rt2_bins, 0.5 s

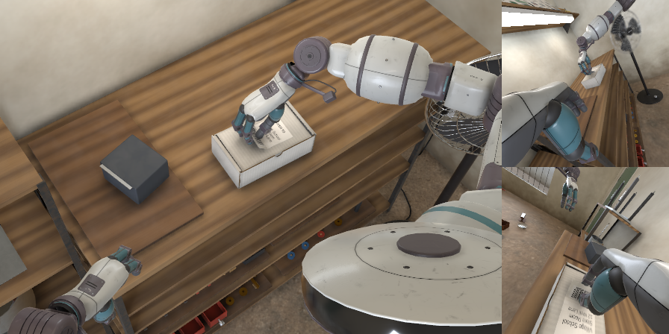R 622 -338 957, 4 13 -99, 31 94 14, 7, tips 21 45 152, 29 73 155, 5 70 155. L 490 154 1002, 12 -23 -97, -41 88 -26, 76, tips 21 -10 153, 30 -106 155, 6 -106 155. Base. Camera 26 310 2158, 37 -40 -84, -68 -74 5

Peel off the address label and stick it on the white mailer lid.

0 128 128 128 128 128 128 116 129 102 127 128 149 127 128 142 128 128 128 128 128 128 128 94 128 128 128 128 128 128 128 128 128 128 128 128
